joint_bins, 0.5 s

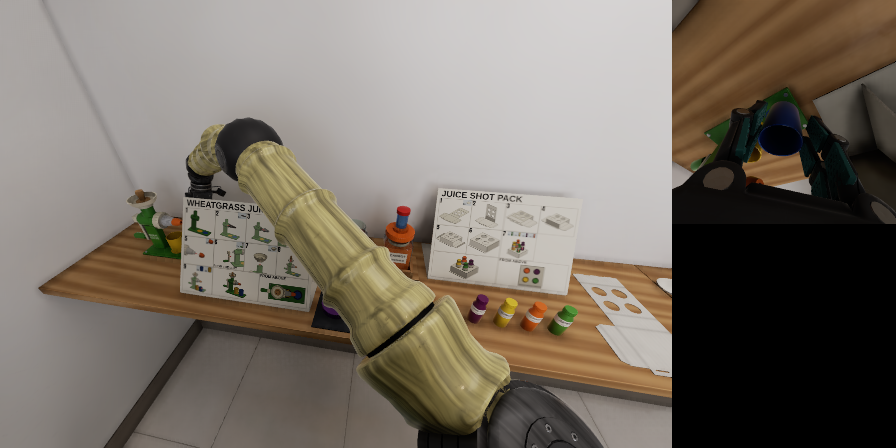R joints 113 0 1 47 15 -66 -89, 1023 -159 101, 2 25 -97, -99 11 0, 54. Torso joints 649. Base. Head -39 34. Camera 120 -57 636, 64 -52 -56, -63 -78 0

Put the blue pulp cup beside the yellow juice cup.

120 123 131 121 127 130 127 100 128 128 128 128 128 128
